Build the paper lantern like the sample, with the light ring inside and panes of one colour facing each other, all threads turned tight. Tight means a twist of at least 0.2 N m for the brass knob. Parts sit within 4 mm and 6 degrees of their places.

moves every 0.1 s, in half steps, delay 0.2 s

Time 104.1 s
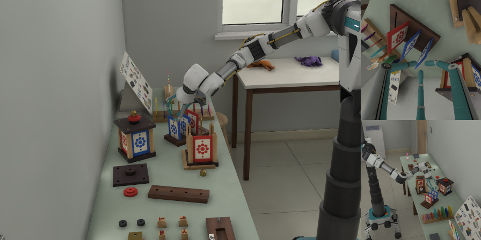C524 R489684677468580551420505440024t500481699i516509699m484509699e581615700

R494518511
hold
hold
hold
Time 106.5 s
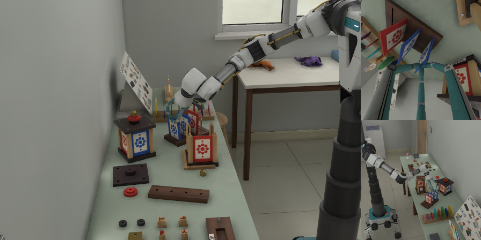C524 R487688680467580551420505440001t500493699i506505699m496505699e581616700

R502466498
R502452498500494500500
R503446495500486500500i494493497m508491496
R505442495500474500500
R509436492500464502500
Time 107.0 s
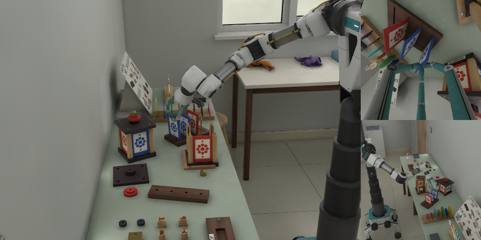C524 R487685680467580551420505440001t500493699i506505699m496505699e581614701

R512436489500454502500
R515436485498450500500
R517440482498448500500
R518442478498448500500e537454564
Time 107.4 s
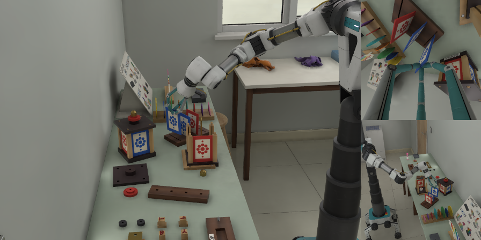C524 R487677679460580546429505430001t500493699i506504699m496504699e584610709

R518446476500448500500e538456560
R517448474500448500500
R517450474500448500500
R519454472498446500500
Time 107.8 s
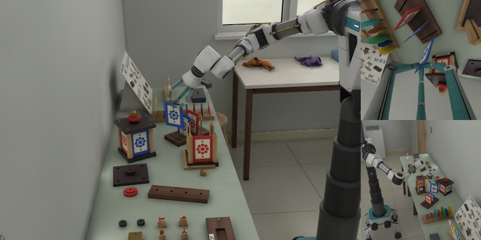C524 R489667675448580531454504411001t500493699i506504699m496504699e590604718

R519454472498446500500
R519456472498446500500
R519458470498448500500
R517462470498448500500i495493497m507491496
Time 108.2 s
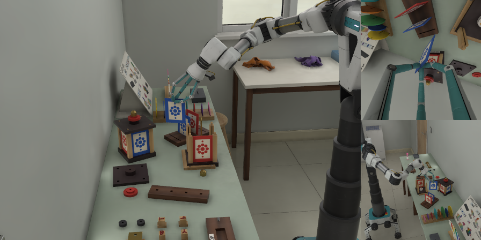C524 R491661671442580517478504403001t500493699i506504699m496504699e596598726

R516464468498448500500
R517466470498446500500
R517466470498446500500
R516468468498446500500
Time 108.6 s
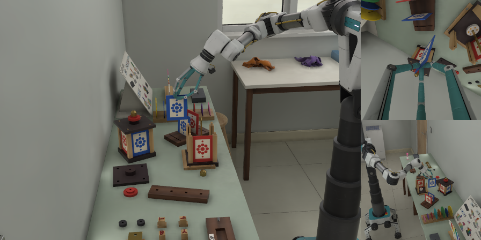C524 R493655665440580497509503400001t500493699i506504699m496504699e601593731

R514470469498448500500
R514472469500448500500
R514474469500448500500
R514476467500446500500
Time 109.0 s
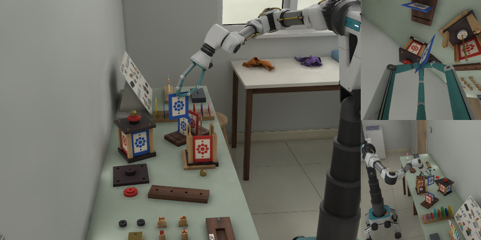C524 R495650659443580479537502407001t500493699i506504699m496504699e605589735

R514476467498446500500
R512478467498446498500i496494498m507490496
R512480467498446498500
R512484467500446498500e478480490
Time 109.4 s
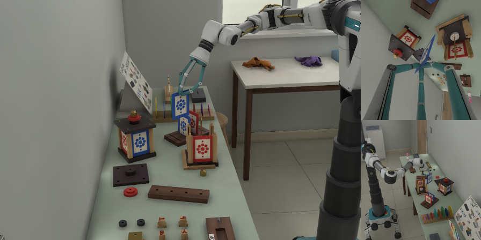C524 R497647654450580466559502419001t500493699i506504699m496504699e605586735

R511486465500446500500e475488487
R511486465500448500500e470488483
R511490465500448500500e465496478
R511492465500446500500
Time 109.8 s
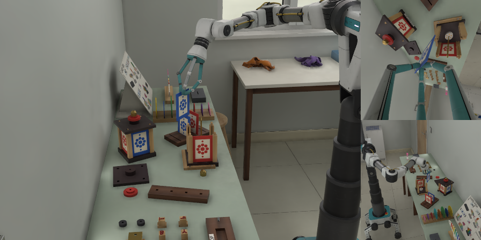C524 R500645648465580452582501442001t500493699i506504699m496504699e602583734

R512496467500446498500
R511498465500446498500
R510504467500448498500
R510510469500452500500
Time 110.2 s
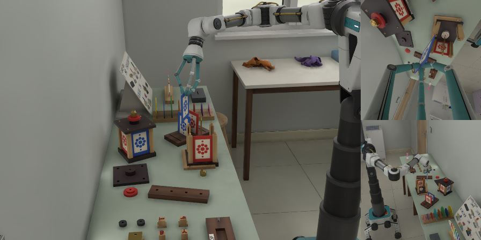C524 R502644643480580443594501467001t500493699i506504699m496504699e596583730

R507516474500458500500
R506520478500466500500
R505524485500474500500
R504524489500482500500
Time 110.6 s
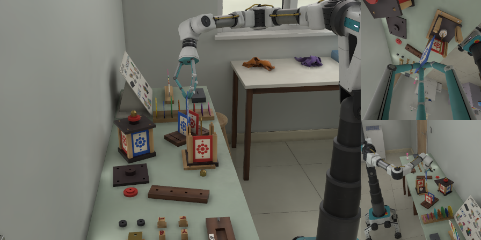C524 R504646638496580440600500493001t500493699i506504699m496504699e589585724

R505516493
R504508497
Rt499510496i497494498m506490496
hold
